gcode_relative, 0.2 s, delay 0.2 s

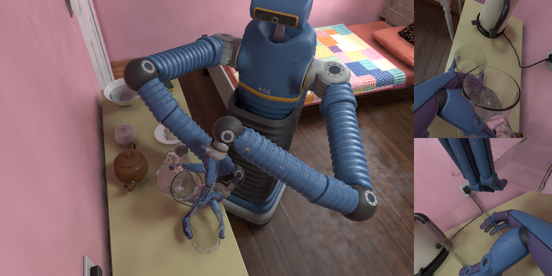R 799 83 64, 84 48 -24, 50 -87 0, 90, tips 15 -7 143, 23 96 142, 6 98 142, -10 99 137. L 749 -44 211, 42 -77 -48, -26 -61 75, 96, tips 6 9 143, 24 -100 142, 7 -105 142, -10 -105 137. Camera 1159 285 987, -59 -33 -74, -49 87 0

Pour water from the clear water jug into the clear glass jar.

T1 G91 G1 X0.0 Y0.0 Z0.0 A0.0 B0.0 C0.0 S74.7
T2 G91 G1 X0.2 Y-0.6 Z0.4 A-0.4 B0.7 C0.1 S80.9
